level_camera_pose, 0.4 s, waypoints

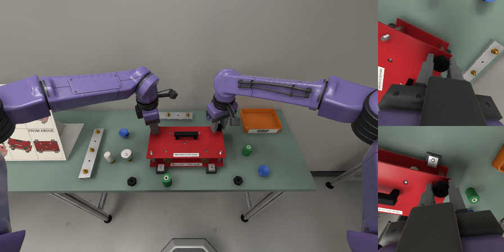R 112 525 411, 0 100 0, 90 0 44, 30. L -133 525 410, 0 100 0, -28 0 96, 30. Base. Head 0 52. Camera 637, 0 78 62, 100 0 0
R528631353500600500590500544030 L467631353500600500472500596030 B500500500 E500500

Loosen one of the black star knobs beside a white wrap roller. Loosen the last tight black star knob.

R528631353500600500500500600001 L467631353500600500401500517001 E499500
